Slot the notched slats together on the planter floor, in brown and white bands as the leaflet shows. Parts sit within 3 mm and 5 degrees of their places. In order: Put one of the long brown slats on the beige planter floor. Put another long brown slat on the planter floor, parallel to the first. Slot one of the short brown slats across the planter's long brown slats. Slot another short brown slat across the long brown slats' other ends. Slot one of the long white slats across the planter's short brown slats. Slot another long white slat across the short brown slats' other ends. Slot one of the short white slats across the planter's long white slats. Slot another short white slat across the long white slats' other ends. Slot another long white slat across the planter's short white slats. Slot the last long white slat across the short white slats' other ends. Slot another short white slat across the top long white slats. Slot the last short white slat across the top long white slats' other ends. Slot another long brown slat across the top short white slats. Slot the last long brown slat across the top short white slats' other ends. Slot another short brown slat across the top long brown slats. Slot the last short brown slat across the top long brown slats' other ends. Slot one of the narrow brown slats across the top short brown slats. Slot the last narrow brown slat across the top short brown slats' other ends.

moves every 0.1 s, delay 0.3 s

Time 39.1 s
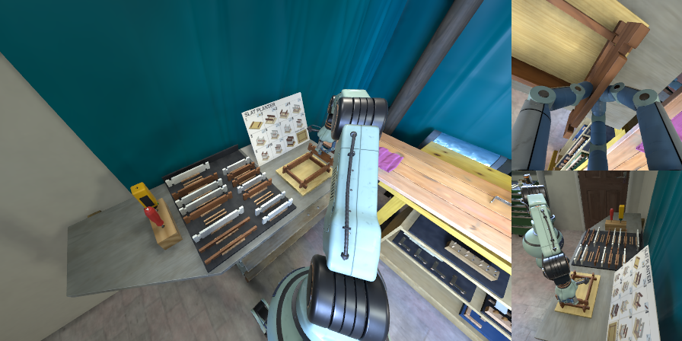C547 R586650419500600499580500561003t500487644i505506641m495506641e562556341 E464547

hold
R500501500
R500502500501500501500
R500503500
R500504500
R500505500
R500505500
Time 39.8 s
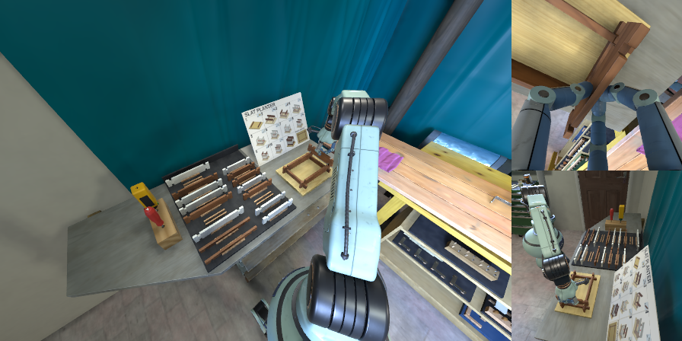C547 R586650419499600500580500561003t500487644i505506641m495506641e562556341 E464547

R500505500
R500505500
R500505500
R500505500
R500505500
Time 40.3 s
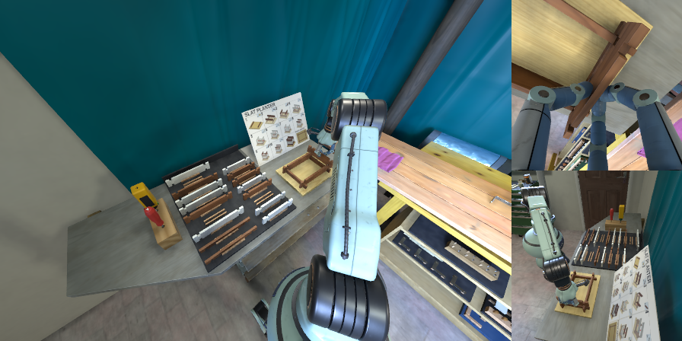C547 R586653419499600500580500561003t500487644i505506641m495506641e562557341 E464547

R500505500
R500505500
R500505500
hold
hold
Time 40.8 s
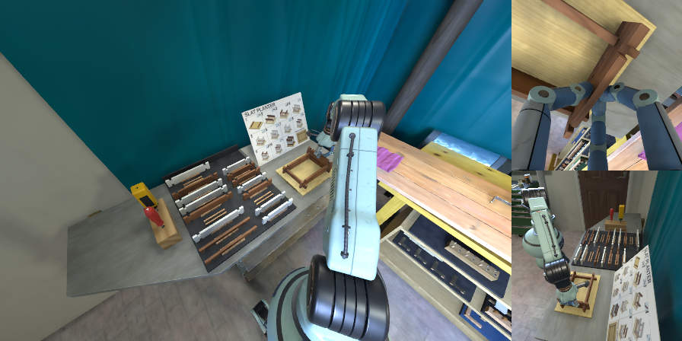C547 R586656419499600500580500561003t500487644i505506641m495506641e563558342 E464547

R500500500
hold
hold
hold
Rt500515491i486490489m515489488
R500501500t500503499i497498499m503498499
Rt500499500i501501500m499501500
Ri501500500m499500500
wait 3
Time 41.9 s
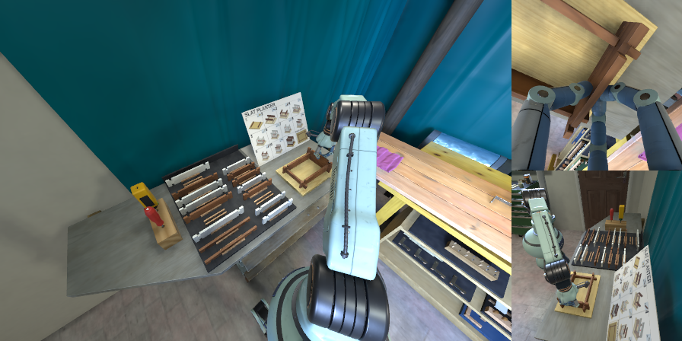C547 R586656419499600500580500561007t500485644i507507642m493507642e563559342 E464547

R500494500t500496500i503501500m497501500
R500485500500499500500
R500471500500495500500t500496500
R498461499500490500500i505502502m495502502
R492457495500486500500t500497501i508503503m492503503
